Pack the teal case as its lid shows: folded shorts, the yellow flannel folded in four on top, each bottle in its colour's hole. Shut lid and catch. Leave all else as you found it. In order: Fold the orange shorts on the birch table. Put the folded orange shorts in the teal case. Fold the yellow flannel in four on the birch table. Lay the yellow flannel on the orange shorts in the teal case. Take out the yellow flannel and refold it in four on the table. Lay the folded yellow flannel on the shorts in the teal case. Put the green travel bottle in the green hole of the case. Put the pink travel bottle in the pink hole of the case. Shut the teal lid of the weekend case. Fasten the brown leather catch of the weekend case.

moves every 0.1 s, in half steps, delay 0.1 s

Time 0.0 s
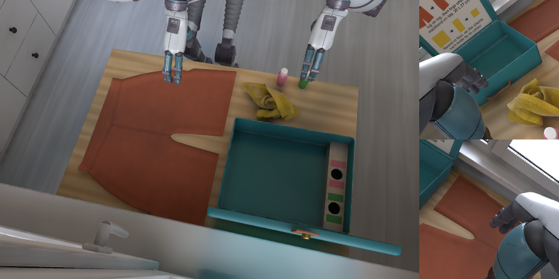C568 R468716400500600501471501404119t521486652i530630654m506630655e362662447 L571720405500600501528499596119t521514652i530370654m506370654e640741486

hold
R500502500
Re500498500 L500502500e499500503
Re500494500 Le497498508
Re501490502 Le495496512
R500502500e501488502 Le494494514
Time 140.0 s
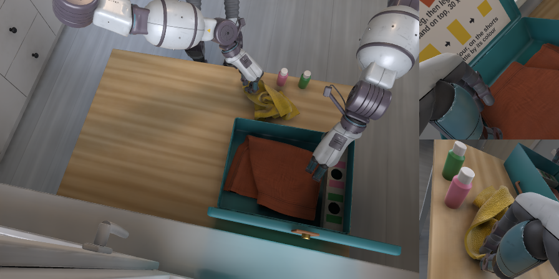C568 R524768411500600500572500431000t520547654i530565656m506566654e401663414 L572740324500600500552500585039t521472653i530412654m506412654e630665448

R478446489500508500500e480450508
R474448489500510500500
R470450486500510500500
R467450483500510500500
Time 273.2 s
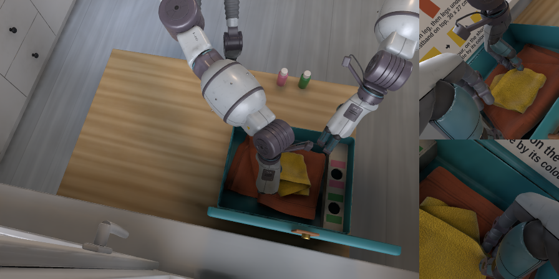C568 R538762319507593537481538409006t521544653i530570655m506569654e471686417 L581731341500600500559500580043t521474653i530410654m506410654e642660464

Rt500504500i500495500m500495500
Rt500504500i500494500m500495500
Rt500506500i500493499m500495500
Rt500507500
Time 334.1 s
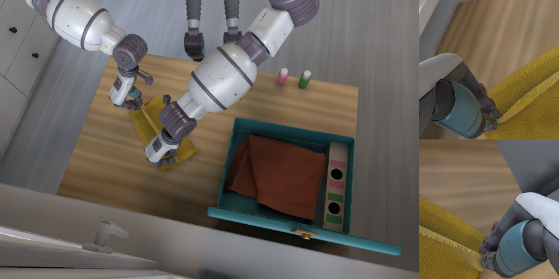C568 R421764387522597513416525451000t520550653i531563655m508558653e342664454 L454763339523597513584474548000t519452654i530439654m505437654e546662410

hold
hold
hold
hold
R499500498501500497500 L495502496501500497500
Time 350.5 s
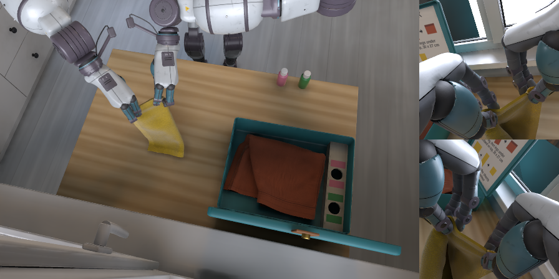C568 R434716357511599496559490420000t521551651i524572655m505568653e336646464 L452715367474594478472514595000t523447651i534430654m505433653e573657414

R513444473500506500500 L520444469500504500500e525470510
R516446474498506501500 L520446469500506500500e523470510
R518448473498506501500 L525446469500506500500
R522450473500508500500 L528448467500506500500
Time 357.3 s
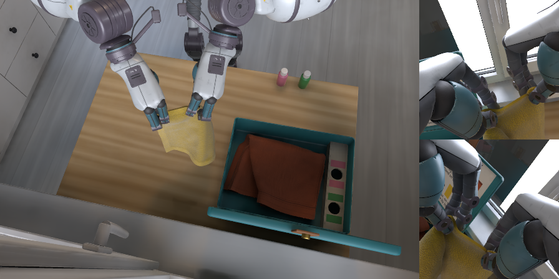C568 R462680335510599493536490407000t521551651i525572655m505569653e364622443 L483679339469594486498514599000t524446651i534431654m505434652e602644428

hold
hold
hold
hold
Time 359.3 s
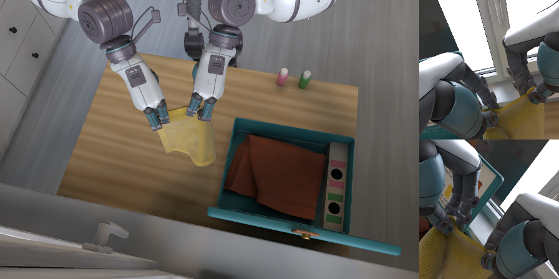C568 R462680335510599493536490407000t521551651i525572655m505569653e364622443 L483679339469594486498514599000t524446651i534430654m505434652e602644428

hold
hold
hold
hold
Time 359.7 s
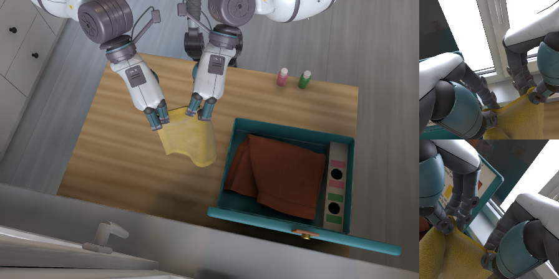C568 R462680335510599493536490407000t521551651i525572655m505569653e364622443 L483679339469594486498514599000t524446651i534431654m505434652e602644428

hold
hold
hold
hold
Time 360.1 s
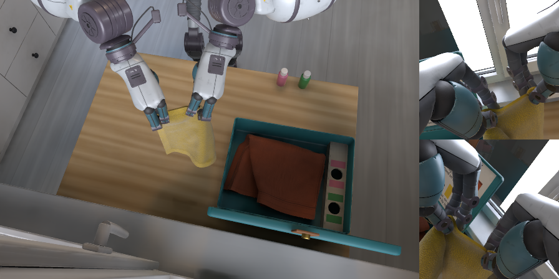C568 R462680335510599493536490407000t521551651i525572655m505569653e364622443 L483679339469594486498514599000t524446651i534431654m505434652e602644428

hold
hold
hold
hold
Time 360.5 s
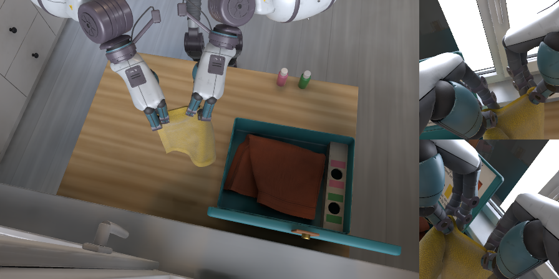C568 R462680335510599493536490407000t521551651i525572655m505569653e364622443 L483679339469594486498514599000t524446651i534431654m505434652e602644428

hold
hold
hold
hold
hold
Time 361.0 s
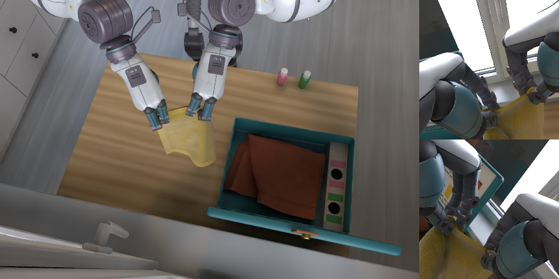C568 R462680335510599493536490407000t521551651i525572655m505569653e364622443 L483679339469594486498514599000t524446651i534431654m505434652e602644428

hold
hold
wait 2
R490504494500502500500 L494506492499504498500
R483510489500506500500 L486512482499508498500
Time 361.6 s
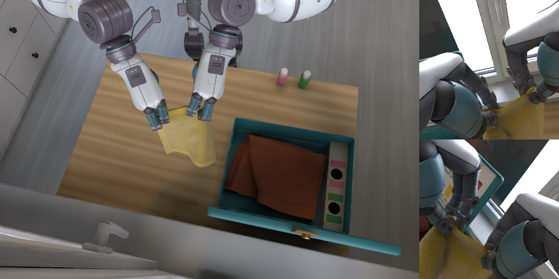C568 R462680335510599493536490407000t521551651i525572655m505569653e364622443 L483679339469594486498514599000t524446651i534431654m505434652e602644428

R472518481500512500500 L476520472500512500500
R466524477500516500500 L472524463500514500500e474510484
R462526474498518501500 L468528460500516500500
R463528476498518501500 L468530460500518500500
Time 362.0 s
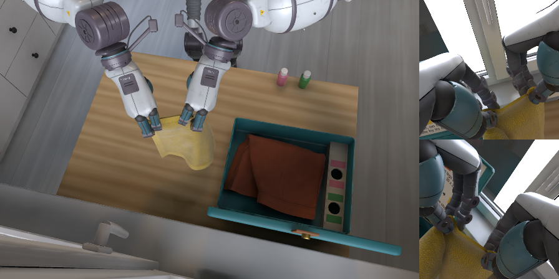C568 R457684331509599493528490404000t521551652i525572655m505569653e363623442 L478682333468594489507514599000t524446651i534430654m505434652e598646425

R466530477500518500500e501506497 L469532462500518500500m501508497
R466532477500518500500e504500498 L471532461498518501500
R468532476500520500500 L472534463498518501500
R469534475500518500500 L474536462500518500500t502473487i495522490
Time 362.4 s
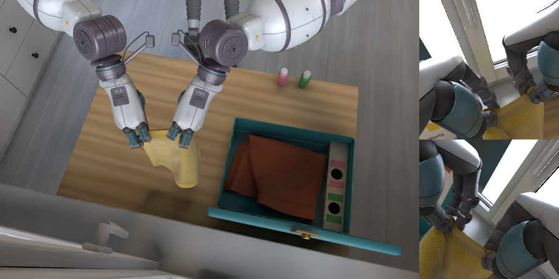C568 R450690326508599491516490402000t521551652i525572655m505569653e363624442 L471688326467594493520514597000t524446651i534430654m505434653e591650421

R472534476498516501500 L474536462500516500500
R472538476498514501500 L475538461500514500500e463520485
R472538476500514500500 L476540463497512499500
R473538478500514500500 L480540465497512499500
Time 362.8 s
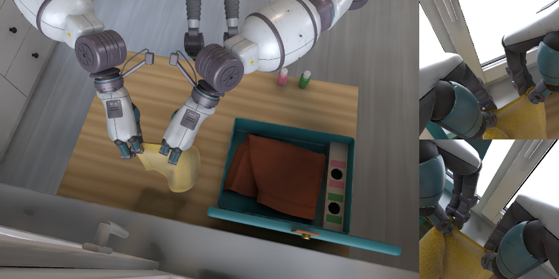C568 R445697321508599490505490401000t521551652i525572655m505569654e364626440 L465695319466594497530513594000t523446651i529429655m505434653e583656418

R476546488501516502500 L482550478500512500500
R477546498498516501500 L483548489500512500500
R481542519498512501500e489508505 L487546509500512500500
R483538538500508500500e480504515 L490538528500510500500
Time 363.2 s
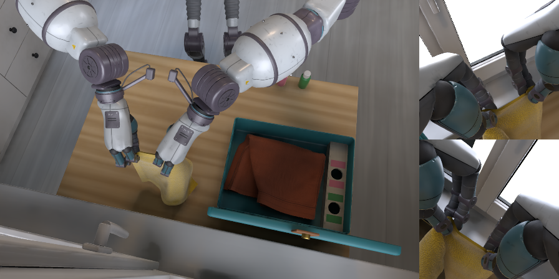C568 R441705319507599489495489401000t521551652i525572655m505569654e365630438 L461704315466594500539514591000t523446651i528429655m505434653e577661415

R488528551500506500500e474504520 L495530543
R490522555500506500500e472502524 L496522549499504498500
R491518556 L497518551
R491516556501504502500 L497518551500504500500e531500511
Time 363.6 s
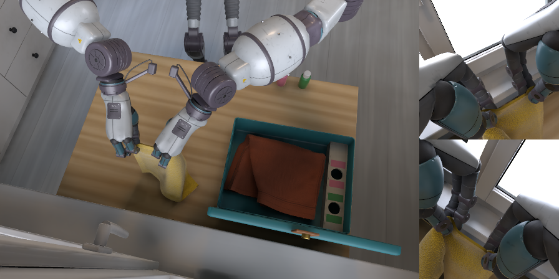C568 R439711329506599489491489401000t521551652i525572655m505569654e360630442 L459709324466594501543514589000t523446651i528429655m505434653e580665416

R491516556 L498518553
R491516556 L496518554502504499500
R491520556503502501500 L496522554502502499500
R490522555e474506524 L495524552
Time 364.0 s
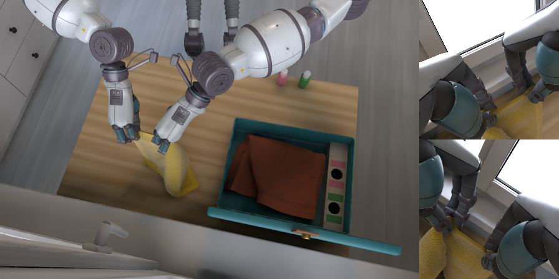C568 R438714340506599488489489401000t521551652i525572655m505570654e354631447 L458712334466594502544514588000t523446651i528429655m505434653e585665418

R490524555e474508524 L495526552
R492524554e473512525 L497526551
R491528552e474512524 L497528551
R491530552e476512524 L495530552e514510506
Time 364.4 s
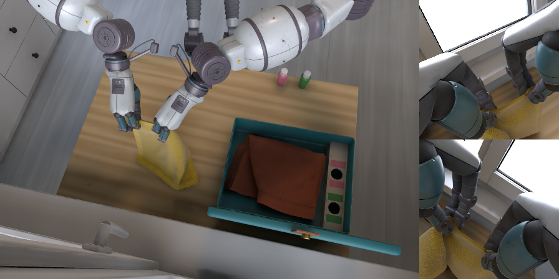C568 R436718349505599489489489401000t521550652i525572655m505570654e349633452 L456716343466594501544515588000t523446651i528429655m505434653e589667420

R490530550e474514524 L494532550e512510505
R490530550 L496530549e513512507
R490532550e472534524 L496534549e513518507
R492534549e468544525 L497534547
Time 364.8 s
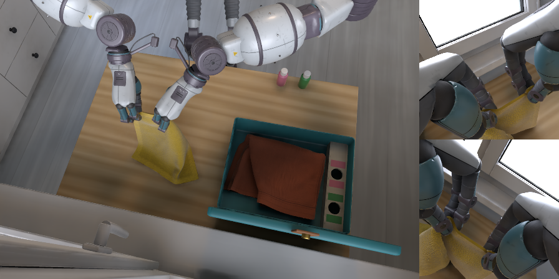C568 R435724359505599489489489401000t521550652i525572655m505570654e345636456 L455722354466594502544514589000t523446651i528429655m505434653e592670421

R491536548e472544524 L496538545
R491536548500500500500e476532524 L496538545
R491536548e481526521 L496540545
R491538548e483524520 L497540547
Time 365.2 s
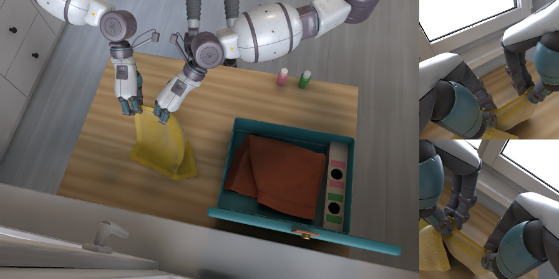C568 R433731369505599489489489401000t521550652i525572655m505570654e339644460 L453730364466594502544515588000t523446651i528429655m505434653e594674422

R492536545e485520519 L496536545
R492542547e483520520 L496544545
R492540545 L497542542
R492538545 L497538542
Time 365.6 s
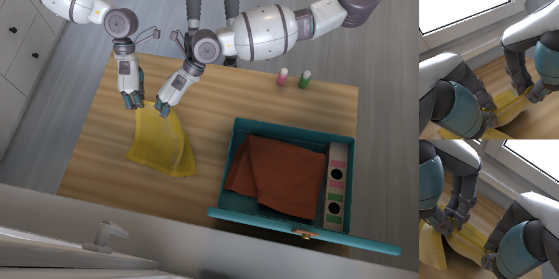C568 R432739378506599489489489401000t521550652i525572655m505570654e336648464 L452737373466594502544514588000t523446651i528429655m505434653e595681424

R493538544 L497538542
R493540544 L497542542e502526508
R493540544e484532522 L497544542
R492540542e483542524 L497542542
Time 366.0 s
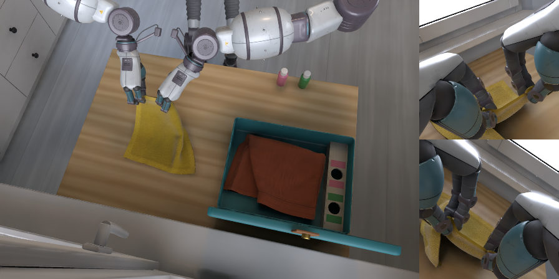C568 R431746387505599489489489401000t521550652i525572655m505570654e333653468 L451745381466594502544514589000t523446651i528429655m505434653e595687425

R492544545 L498544544
R492540545 L497542542
R493540544 L497542542
R492540545 L496542545
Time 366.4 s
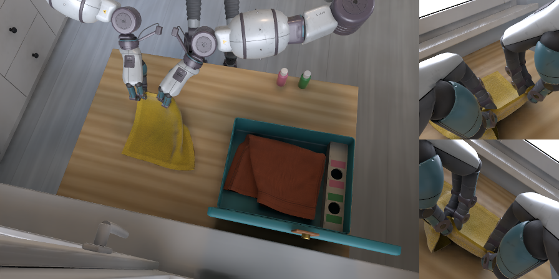C568 R430753394506599489489489401000t521550652i525572655m505570654e331660472 L450752389466594502544514589000t523446651i528429655m505434653e595694427

R492540545 L496542545e497530508
R492538542 L497540542e497528508
R493532535 L497532533
R493524526 L499524525
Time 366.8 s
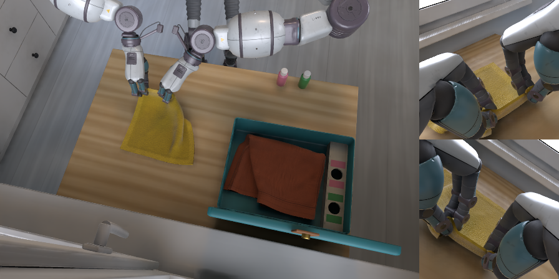C568 R428762404506599489489489401000t521550652i525572655m505570654e329665475 L449760398466594502544514589000t523446651i528429655m505434653e595701429

R497514515 L500516513
hold
R499500503 L503502501
hold
R500500500 L500500500500500500500
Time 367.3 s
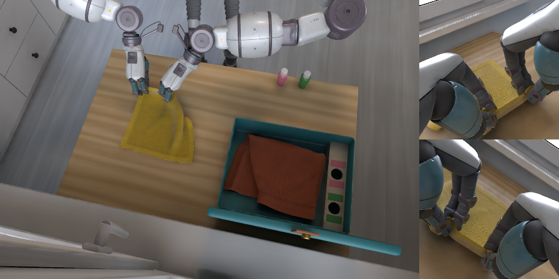C568 R428764406506599489489489401000t521550652i525572655m505570654e328667477 L448763401466594502544514589000t523446651i528429655m505434653e594704430

hold
hold
hold
R500500500 L500500500
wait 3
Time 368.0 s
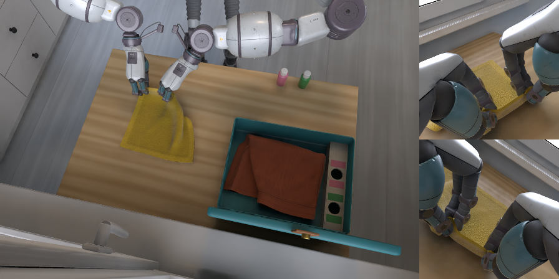C568 R428764406505599489489489401000t521550652i525572655m505570654e328667476 L448762400466594501544515589000t523446651i528429655m505434653e594704430

hold
R499500503t504526489i504477491m501491496 Lt502477490i501521491m501506497
Rt503513496i504485495m501495498 L503502501t501489496i501513495m501502499
R499500503t501497501i504497499m501502500 L504502503502500499500t499506501i501501499m501494501
Rt499493501i502501499m500503500 L501502502t498511503i499498500m500493502
Rt499492501m500503500 Lt497513503i499498500m500492502
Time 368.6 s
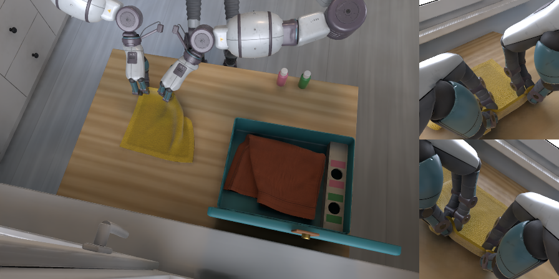C568 R428764406505599489489490401002t523549652i529572655m506570654e328667477 L448763401466594502544514589000t524447651i530429655m506433653e595704430

Rt499495501i501500500 Li500499500m500497501
Rt499494500i501503500m500503500 Lt499505500i500497500m500497500
Rt500496500i500504500m500503500 Li500496500m500497500
Rt500498500m500503500 Lt500501499
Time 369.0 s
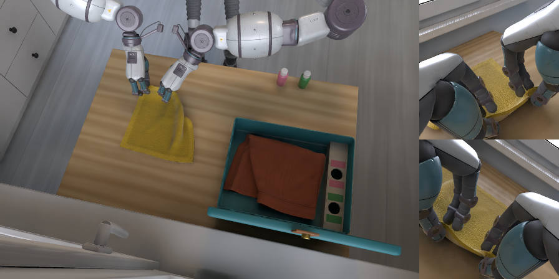C568 R428764406505599489489490401011t521542653i530573655m506574654e328667477 L448763401466594502544514589012t521459654i530427655m506426655e594704430

hold
hold
hold
Rt500497500i500503500m500503500 Lt500504501i500497500m500497500
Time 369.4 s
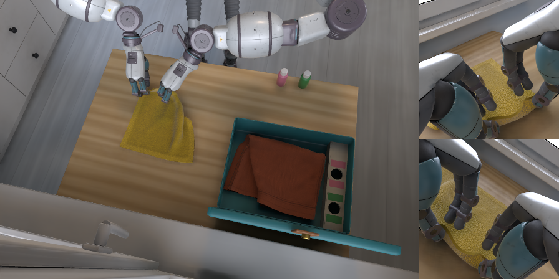C568 R428764406505599489489490401017t521539653i530577654m506576654e328667477 L448763401466594502544514589016t521460653i529423655m506423655e594704430

R500498500 L500498500
Lt500503500
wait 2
Lt501500500
R500498500t500496500i500503500m500504500 L500498500t501503500i500497500m500497500
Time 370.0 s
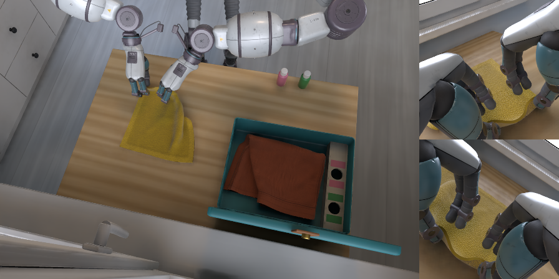C568 R428764406505599489489490401023t521537653i530580654m506579654e328667477 L448763401466594502544514589023t521464653i530421655m506420655e594704430

R500494500t501500500i500501500m500501500 L502494499t501500500i500499500m500500499
R498484501t500497500i500503500m500503500 L504484498t500503500i500497500m500497500
R496476500502500499500t500499500i500501500m500501500 L505476497501498497500t500501500m500499500
R492466488504502498500t500496500i500504500m500504500 L510466484502494495500t500504500i500497500m500496500
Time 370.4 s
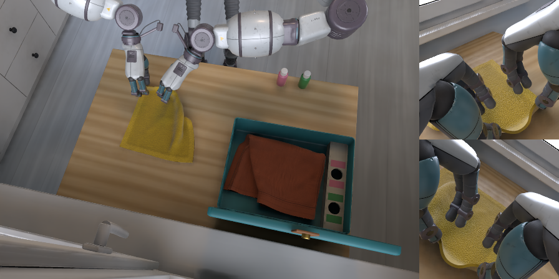C568 R428762406505599489489490401027t521535653i530582654m506582654e328667477 L449761400467594502544514589027t522465653i530418655m506419654e595703430

R485458472504504500500t500496500i500504500m500504500 L514458466503492492500t500504500i500496500m500496500e495456482
R481458458504504500500 L517458451504490491500t500504500e494448480
R480462452506504499500 L520462443504490491500e495450482
R481472449 L523472439504490491500e493460486
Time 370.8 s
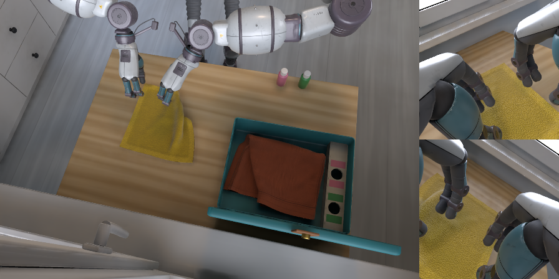C568 R425754401506600492486493401035t521530653i530586654m506586654e327663479 L452753393471596503539509591035t521470653i530414655m506414655e594695427

R483482446504504500500 L523482436503490489500e491466487
R482492444504504503500 L523492434501490488500e489472488
R484498443504506503500 L524498434501490488500e487474489
R484500443504506503500 L525500435501490488500e487478489
